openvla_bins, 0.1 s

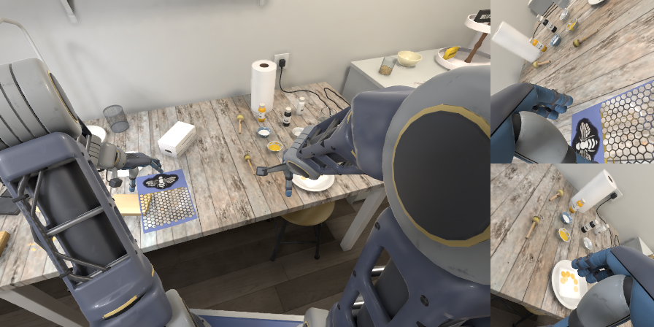R 108 36 655, 0 70 72, 5 -72 69, 81, tips 13 -10 103, 18 89 104, 3 90 105, -11 90 102. L -301 47 780, 0 70 72, -65 55 -53, 81, tips 13 10 103, 18 -89 104, 3 -89 105, -11 -90 102. Camera 1500, 0 -69 -72

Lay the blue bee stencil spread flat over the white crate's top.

128 128 128 128 128 128 255 128 128 128 128 128 128 128 128 128 128 128 128 130 131 141 129 139 139 255 128 128 128 128 128 128 128 128 128 128 128 128
